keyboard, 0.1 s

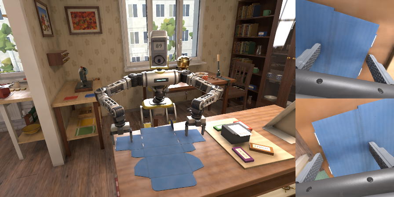R -184 622 889, 4 100 0, 99 -4 12, 100. L 283 621 946, -4 100 -1, 99 4 13, 100. Base. Camera 636, -1 36 93, 100 4 0

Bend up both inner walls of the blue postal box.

R> d3 L> a3
